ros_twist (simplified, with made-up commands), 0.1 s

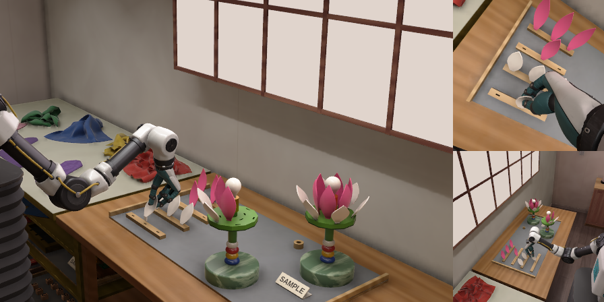R 492 -288 85, -47 27 -84, 85 -12 -51, 0, tips 15 41 125, 24 53 126, 6 55 125, -10 41 61, -21 40 55. Base. Camera -709 -1746 915, 68 65 -33, 69 -72 1

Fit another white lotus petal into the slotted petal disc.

twist: {linear: {x: -0.005, y: 0.004, z: 0.008}, angular: {x: 0.00, y: 0.00, z: 0.00}}
gripper: {position: 0.000}
thumb: {thumb_x: 0.000, thumb_y: 0.000, thumb_z: 0.000}
index: {index_x: 0.000, index_y: 0.000, index_z: 0.000}
middle: {middle_x: 0.000, middle_y: 0.000, middle_z: 0.000}
ring: {ring_x: 0.000, ring_y: 0.000, ring_z: 0.000}
little: {little_x: 0.000, little_y: 0.000, little_z: 0.000}
cmd_vel: {linear: {x: 0.000, y: 0.000}, angular: {z: 0.00}}
